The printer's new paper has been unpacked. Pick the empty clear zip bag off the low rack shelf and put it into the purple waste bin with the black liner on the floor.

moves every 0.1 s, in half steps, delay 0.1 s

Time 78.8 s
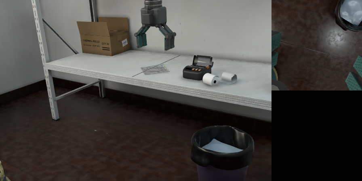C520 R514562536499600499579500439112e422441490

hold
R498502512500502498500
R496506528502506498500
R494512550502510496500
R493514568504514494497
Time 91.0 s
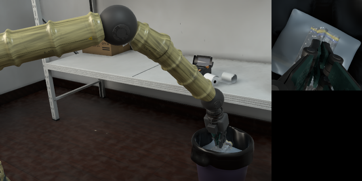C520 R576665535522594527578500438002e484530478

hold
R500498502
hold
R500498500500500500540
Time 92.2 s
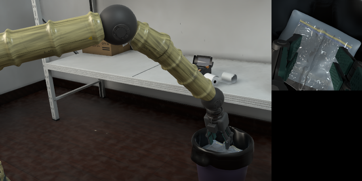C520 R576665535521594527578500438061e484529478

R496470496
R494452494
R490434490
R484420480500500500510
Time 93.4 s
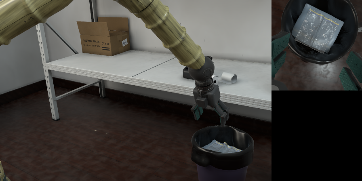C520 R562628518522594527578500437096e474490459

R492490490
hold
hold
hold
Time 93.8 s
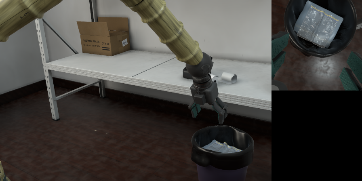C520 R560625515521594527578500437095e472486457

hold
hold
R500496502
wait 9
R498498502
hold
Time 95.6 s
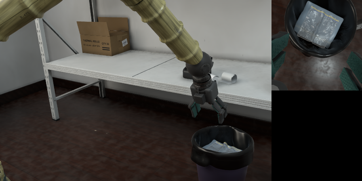C520 R560625515521594527578500437095e472486457

hold
hold
hold
hold
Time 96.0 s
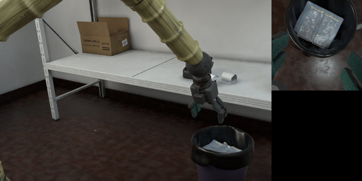C520 R560625515521594527578500437095e472486457

done
